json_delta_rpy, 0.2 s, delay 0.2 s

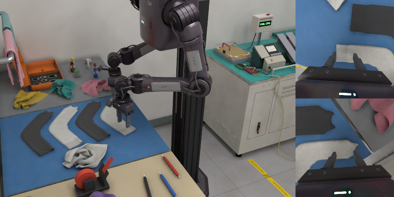R 231 -227 832, 0 -1 -100, -60 -80 0, 55. L 294 66 833, 1 0 -100, 30 -95 0, 54. Base. Camera 734 1333 1744, -36 -79 -50, -91 41 -1

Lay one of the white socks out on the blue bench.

{"right": {"position": {"x": -1.2, "y": -0.3, "z": -13.9}}, "left": {"position": {"x": -2.2, "y": -2.7, "z": -13.6}}}
